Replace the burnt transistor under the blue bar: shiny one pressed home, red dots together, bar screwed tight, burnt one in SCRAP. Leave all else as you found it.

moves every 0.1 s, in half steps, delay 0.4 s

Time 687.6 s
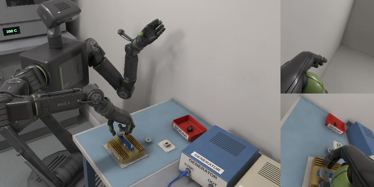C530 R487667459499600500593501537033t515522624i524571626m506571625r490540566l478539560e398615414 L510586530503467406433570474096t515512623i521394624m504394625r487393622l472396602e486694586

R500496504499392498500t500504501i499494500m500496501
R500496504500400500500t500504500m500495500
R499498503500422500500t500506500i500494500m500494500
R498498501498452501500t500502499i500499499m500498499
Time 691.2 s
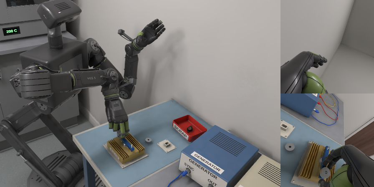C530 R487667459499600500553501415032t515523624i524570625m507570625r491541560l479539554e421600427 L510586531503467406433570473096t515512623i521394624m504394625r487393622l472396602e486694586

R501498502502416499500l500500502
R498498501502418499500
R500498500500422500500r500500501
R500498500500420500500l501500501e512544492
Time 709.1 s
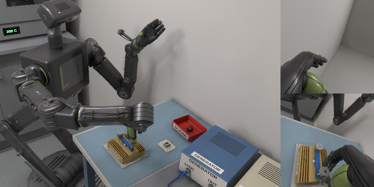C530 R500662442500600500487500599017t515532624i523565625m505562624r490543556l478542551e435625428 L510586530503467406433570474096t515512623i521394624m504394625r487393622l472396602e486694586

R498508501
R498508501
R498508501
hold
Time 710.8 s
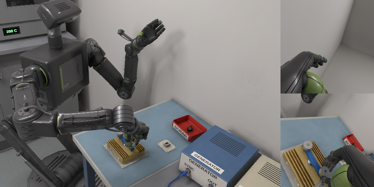C530 R500666442499600499560501580016t514532624i524565625m505562624r490543556l478542551e414627416 L510586530503467406433570474096t515512623i521394624m504394625r487393622l472396602e486694586

R498500501500584500500i498485495m501491496
R499500503500586500500e507464510
R499500503500588500500e522456516
R499500503500590500500
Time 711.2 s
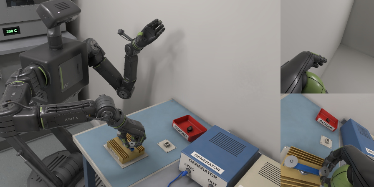C530 R499666442500600500595500532016t514532624i524565625m505562624r490543556l478542551e404622414 L510586530503467406433570474096t515512623i521394624m504394625r487393622l472396602e486694586

R500500504501600502500
R500500504501610502500e580464542
R500500504498614501500
R502498504499616503500
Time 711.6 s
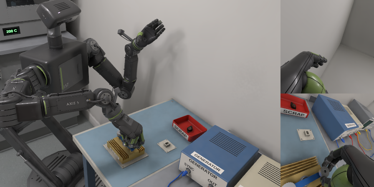C530 R499666442500600500592500461016t513532624i524564625m507562624r490543556l478542551e407613416 L510586530503467406433570474096t515512623i521394624m504394625r487393622l472396602e486694586

R501500502501614502500e592490560
R501500502501612502500t507525490e582482568
R499500503499606503500e574478572
R501500502499592503500t505517495i498492498m499494498e557486563
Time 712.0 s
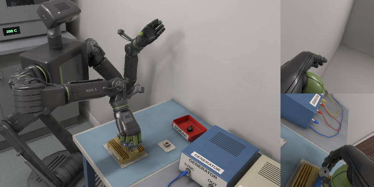C530 R499667443501600501535500406016t512531624i524563625m507562624r490543556l478542551e424608426 L510586531503467406433570473096t515512623i521394624m504394625r487393622l472396602e486694585

R501498502500564500500t501504499i500498499m500499499
R501498502502534499500t499499500i500501500m500501500e520494526
R500498500503502501500t500497500i500503500m501503500
R499496498501472502500t501493500i500507500m500506500r500500501l500500501e486480498
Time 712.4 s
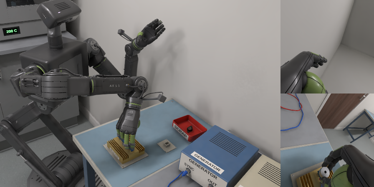C530 R499667443500600500461500408017t512531624i524563625m507562624r490543556l478542551e439604439 L510586531503467406433570473096t515512623i521394624m504394625r487393622l472396602e486694586

R497498499500440500500t503492500i500508500m500507500r500498504l500498504
R496498502500414500500t504493500i500504500r500499504l500499503
R496498502502398499500t503498501i500501501m500502501r500498507l500499504
R498498501500392500500
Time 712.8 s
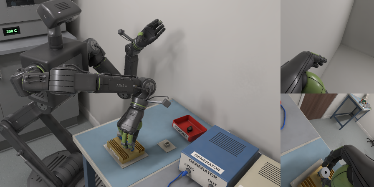C530 R500667442500600500456500410024t511527624i524567625m507566625r490543556l478542551e440602441 L510586531503467406433570473096t515512623i521394624m504394625r487393622l472396602e486694586

R498496501500388500500t501502500r500500504l501498504
R498498501500388500500r500500502e412522440
R497498499500388500500r500500502l501499503
R497498499500390500500e421536453
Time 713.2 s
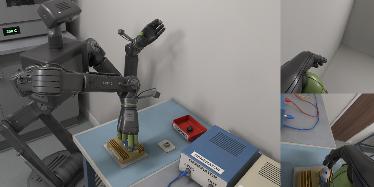C530 R500667442500600500526500403035t514521625i524571625m507571625r490540563l478541555e427600431 L510586531503467406433570474096t515512623i521394624m504394625r487393622l472396602e486694586

R499498498502402499500
R500498500502412499500l500500501
R500500500502418499500
R500498500499422498500
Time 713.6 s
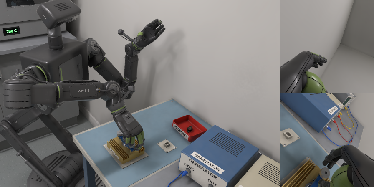C530 R499667442499600500584500445033t515523624i524571626m507571626r490541565l479539559e413604422 L510586530503467406433570474096t515512623i521394624m504394625r487393622l472396602e486694586

R500498500499422498500e505550488
R500498500500418500500e522568491
R499498498500412500500e539576498
R497498499498404501500e559568510
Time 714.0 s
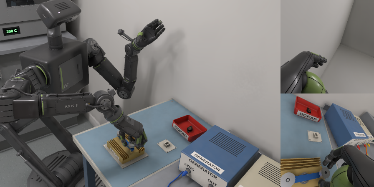C530 R500667442500600500600500507033t515523624i524571626m507571626r490541566l479539560e403612416 L510586530503467406433570474096t515512623i521394624m504394625r487393622l472396602e486694586

R498500501498394501500
R500498504500390500500t500504500i500494500m500494500
R500496504499396498500
R500496504499410498500i500494500m500494500
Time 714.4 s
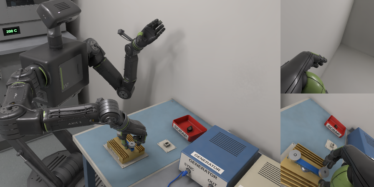C530 R500666442500600500570500571033t515523624i524571626m507571626r490541566l479539560e411628415 L510586530503467406433570474096t515512623i521394624m504394625r487393622l472396602e486694586

R499496503498438501500t500504501i500498500m500496500
R498496501498468501500
R497498499498498501500t500502500i499498500e502490504
R497498499498526501500t501510497i499492498m499494498r500500499l500500499
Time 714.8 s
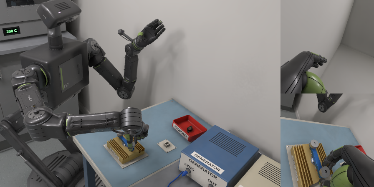C530 R500667442500600501511499599025t515526624i524566626m507566626r490541566l479539560e425631421 L510586530503467406433570474096t515512623i521394624m504394625r487393622l472396602e486694586

R497498499497560499500t502518494i498488497m499490496r500500497l501500497
R497498499499586498500t501514495i499491497m499492496
R497498499499604498500t501512496i499491497m500492497r500500497e407500451
R497498499502608499500t501509498i499492498m500494498r500500497l501500497
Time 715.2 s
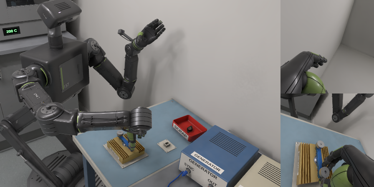C530 R500667442500600500494500600021t515528625i524565626m507564626r490541566l479539560e433630426 L510586531503467406433570473096t515512623i521394624m504394625r487393622l472396602e486694586

R497496499501604497500t502510498m500493498e423476473
R498496501501596497500t502511497i498492498r500500497
R498498501501592497500t502510498r500500497l500500498
R498498501500590500500t502507498i498494498m500495498l500500498e474466498
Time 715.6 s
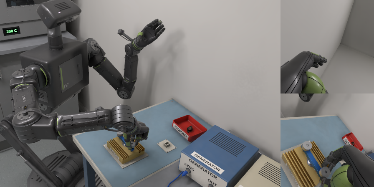C530 R500667442499600499555501584018t514530624i525563625m506563625r490540562l479539557e418630417 L510586530503467406433570474096t515512623i521394624m504394625r487393622l472396602e486694586

R498498501500588500500t502505499i499495499m500496499r500501498l500501498
R498498501500588500500t502504499i499496499m500497499l500501500e512462510
R499498503500590500500t501503499m500498499r499501501
R499498503500598500500r499501502l500500502
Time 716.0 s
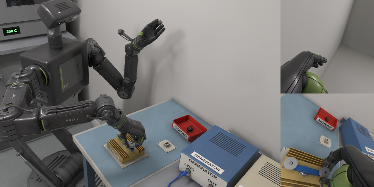C530 R500667442500600500598500520018t514529624i524563626m506562625r491540559l479539553e404623413 L510586530503467406433570474096t515512623i521394624m504394625r487393622l472396602e486694586

R499498503500606500500t501503499i499497499r500500503l500500502
R499496503500612500500t501506499i499496499m500497499r500500502l500500502e582470541
R499496503500614500500t501510498i499495499m500496499r500501500l500501500
R499498503500614500500t502513497i499493498m500495498r500501498l500501498e590482557
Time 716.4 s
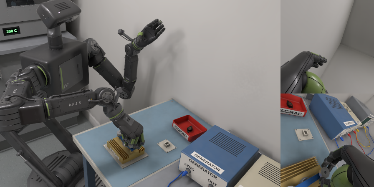C530 R499667442499600500589501455019t515528624i524563626m506562625r490541559l479540553e409617416 L510586530503467406433570474096t515512623i521394624m504394625r487393622l472396602e486694586

R499498503500614500500i499494498e587472568
R499498503498610501500t503510498i499495499r500501497l500501498e575456576
R499498503501602502500t503507498i499497499m500497499e564452580
R501496502502580499500t501503500i500498500m500499500r500500499e545470560
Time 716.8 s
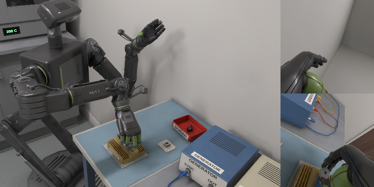C530 R499667442500600501537500407019t514528624i524562626m506562625r490542560l478541555e422613423 L510586530503467406433570473096t515512623i521394624m504394625r487393622l472396602e486694586

R501496502502552499500t500499500i500500499m500501500r500499501l500499501
R500498500502528499500t500498500i500502500m500502500
Rt500496500i500504500m500503500
R499498503t501493500i500509500m500508499r500500502l500500502
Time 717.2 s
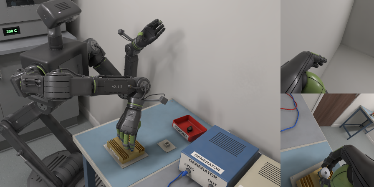C530 R499667442500600500462500407019t514528624i524562626m507562625r490543557l478542552e438605437 L510586531503467406433570473096t515512623i521394624m504394625r487393622l472396602e486694586

Rt501495500i500507500l501499504
Rt501498500m500505500
Rt501501500m500501500r500500502l500500502
R498498501500492500500l500500502
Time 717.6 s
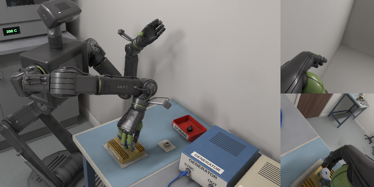C530 R500667442500600500446500416025t514525624i524565626m507565626r490542559l478541553e442604442 L510586531503467406433570474096t515512623i521394624m504394625r487393622l472396602e486694586

R496498502500482500500r500500502
R496496500500458500500r500500502e477484485
R497496499500428500500
R497498499500406500500r500500502l501500501
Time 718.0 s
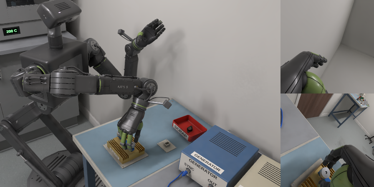C530 R500667443500600500448500415034t515522624i524571626m507571625r490542561l478540557e442604441 L510586531503467406433570473096t515512623i521394624m504394625r487393622l472396602e486694586

R497498499500394500500e429488447
R497498499499390498500
R496498502499388498500r500499501l500499501
R498498501500388500500e411524442
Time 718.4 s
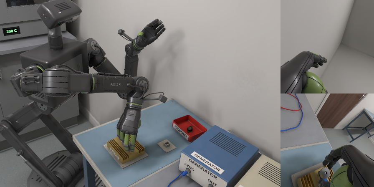C530 R500667442500600500494500400033t515522624i524571626m507571625r490542563l478540559e433601435 L510586531503467406433570473096t515512623i521394624m504394625r487393622l472396602e486694586

R498498501500388500500
R497498499500394500500r500499501e427534459
R499498498502406499500
R499498498502416499500
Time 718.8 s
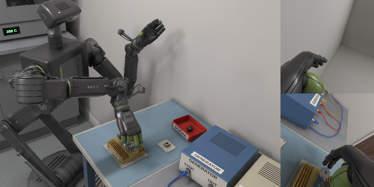C530 R499667443500600500561500421033t515522624i524571626m507571625r490541565l479539560e420602426 L510586531503467406433570474096t515512623i521394624m504394625r487393622l472396602e486694586

R500498500502420499500
R500498500499422498500
R500498500499420498500e512558489
R500498500498414501500e530574493
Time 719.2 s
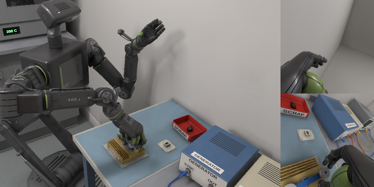C530 R499667442500600500599500484033t515522624i524571626m507571625r490540566l479539560e405608417 L510586530503467406433570474096t515512623i521394624m504394625r487393622l472396602e486694586

R499500498498408501500e548578502
R498500501500400500500
R498500501500392500500t500501500i500498500m500499500
R500496504499392498500t500505500i500494500m500495500
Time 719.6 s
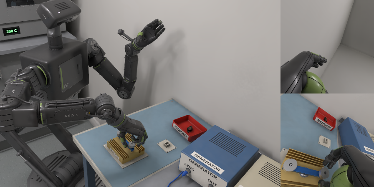C530 R500666442500600500587500549033t515523624i524571626m507571625r490540566l479539560e406622414 L510586530503467406433570474096t515512623i521394624m504394625r487393622l472396602e486694586

R500496504499398498500
R499496503500422500500t500505500i500494500m500495500e577490548
R499496503498450501500t500505500m500496500
Rt500504499i499497499m500498499l500500499
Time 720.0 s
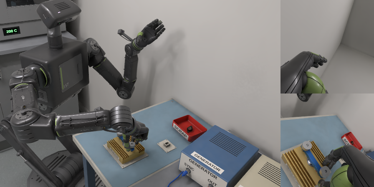C530 R500667442500600500538500592032t515523624i524570626m507570625r490540566l479539560e417630417 L510586530503467406433570474096t515512623i521394624m504394625r487393622l472396602e486694586

R497498499497508499500t501514496i498492498m499495498r500501498l501500498
R497498499498542501500t501518494i498491497m499493497r500500497l501500497
R497498499498572501500i499491497
R498498501499594498500t502517494i499489496m500492497r500500497l501500497e409498450
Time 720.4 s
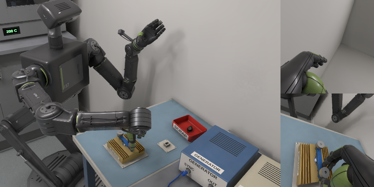C530 R500666443500600501490499599021t515528625i524564626m507564625r490540566l479539560e433629426 L510586531503467406433570473096t515512623i521394624m504394625r487393622l472396602e486694586

R498496501499608498500t503518494i498488496m500491497r500500497
R498496501502606499500t503520493i498488496m500490496l501500497
R500496500501598497500t503522492i497487496m500489496r500500497e433476479
R500496500499592498500m500490496l500500498
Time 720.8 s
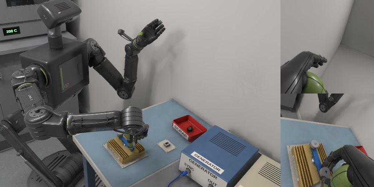C530 R500667442499600500526501596018t514531624i524563625m506564624r491540563l479539557e426630421 L510586530503467406433570474096t515512623i521394624m504394625r487393622l472396602e486694586

R498496501499588498500t503521493i498488496r499500497l500500498e466466495
R500498500502586499500t502519494m499492497r499501498l500501498
R501496502502586499500t502517495i498489497e501466506
R501496502500588500500t502515495i498491497m499494497r500501499l500501499
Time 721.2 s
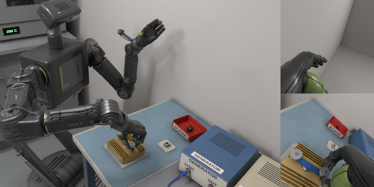C530 R499667442500600500589500546017t515531624i524563625m506563624r491540559l480539554e406625414 L510586530503467406433570474096t515512623i521394624m504394625r487393622l472396602e486694586

R499498503500592500500t502514496i498492498m500495498r500501499l500501499e533464516
R498498501500602500500t502513496i498493498m500496499
R498496501500610500500r500501499l500501499
R500496500500614500500r500501499e587470545
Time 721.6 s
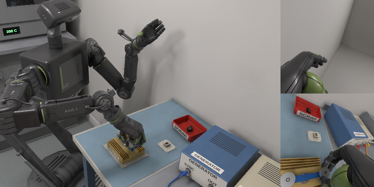C530 R499667442500600500600500492017t515530624i524563625m506563624r490541558l479540552e403620414 L510586530503467406433570474096t515512623i521394624m504394625r487393622l472396602e486694586

R500498500500614500500m500495498r500502499
R498498501500614500500e589486558
R498498501501614502500e582478566
R498498501501606502500e570460574
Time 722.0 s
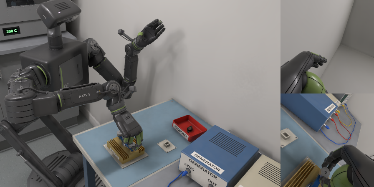C530 R499667442500600501559500419018t515530624i523563625m506563625r490542556l478541551e419612421 L510586530503467406433570473096t515512623i521394624m504394625r487393622l472396602e486694586

R498498501500596500500t501511497i499494498m500497499e557464570
R498496501500570500500t501504499i500498499m500499499e541478553
R498496501500542500500t500499500i500501500m500501500e525486535
R498496501500510500500t500497500i500503500m500502500
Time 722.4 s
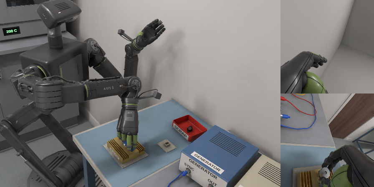C530 R500667442500600500490500401018t515529624i523563625m506563624r490543556l478541551e432609431 L510586530503467406433570473096t515512623i521394624m504394625r487393622l472396602e486694586

R498496501500482500500t501495500i500505500m500504500
R498498501500450500500t501494500i500507500m500506500r500499502l501498502
R497498499500422500500t501496500r500498506l500498505
R497498499502402499500i500503500r500498504
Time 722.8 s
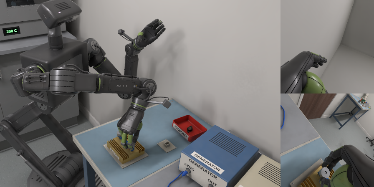C530 R500667442500600500449500414022t514528624i524565625m506565625r490543556l478541551e441602442 L510586531503467406433570473096t515512623i521394624m504394625r487393622l472396602e486694586

R497498499502392499500r500497504
R498498501500388500500r500498503l500501503e417506440
R498498501499386498500l500501503
R498498501499388498500r500500502e411526442
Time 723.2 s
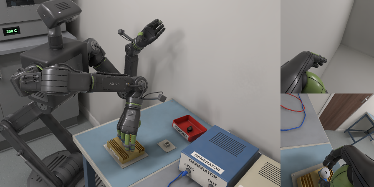C530 R500667442500600500499500400033t515523624i524571625m506570625r490541560l478539555e432600435 L510586531503467406433570473096t515512623i521394624m504394625r487393622l472396602e486694586

R497498499500390500500r500500502
R497498499500398500500r500501503l501499502
R497500499502408499500e450534474
R500498500502416499500
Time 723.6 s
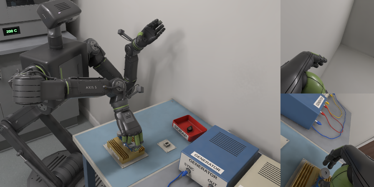C530 R500667442500600500573500432033t515523624i524571625m506571625r490539563l478540558e414603422 L510586530503467406433570474096t515512623i521394624m504394625r487393622l472396602e486694586

R500496500499420498500
R500498500499422498500e499552485
R500498500500420500500e519568488
R499500498500412500500e536576495
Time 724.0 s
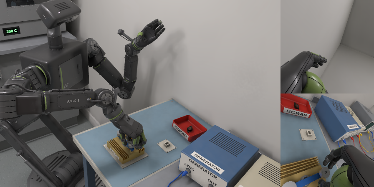C530 R499667442500600500599500488033t515523624i524571625m506571625r491540566l479539560e405609417 L510586530503467406433570474096t515512623i521394624m504394625r487393622l472396602e486694586

R498500501500406500500e557572506
R498500501498398501500
R499498503499392498500t500504500i500495500m500496500
R500496504499394498500
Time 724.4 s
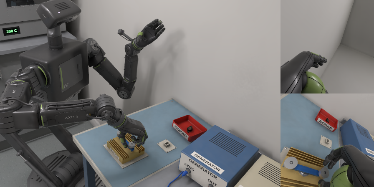C530 R500666442500600500585500553033t515523624i524571625m506571625r491540566l479539560e406624414 L510586530503467406433570474096t515512623i521394624m504394625r487393622l472396602e486694586

R500496504500402500500i500495500
R499496503498428501500t500503500i500495500m500496500
R498496501497456499500t500503501m500496501
R497496499497480499500
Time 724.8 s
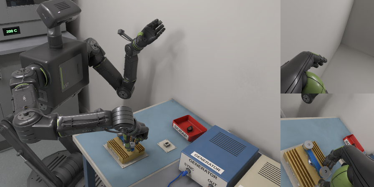C530 R500667442500600501534499594029t515524624i524569625m506569625r491540566l479539560e419630418 L510586530503467406433570474096t515512623i521394624m504394625r487393622l472396602e486694586

Rt500499500m501500500
Rt500508497i499494498m500497498r500500499l500500499
R498498501498500501500t501517494i498490497m500492496r500500497l500500497
Rt502520493i498488496m499491496
